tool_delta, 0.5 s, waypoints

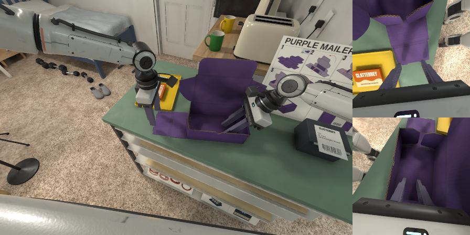R 203 480 321, -45 89 5, 11 0 99, 35. L -87 459 372, 2 100 2, -16 2 -99, 68. Base. Head 8 52. Camera 499, 0 79 62, 100 0 0

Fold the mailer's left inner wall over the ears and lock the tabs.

R490498516500498500501 L473501515497496501497 B500500500
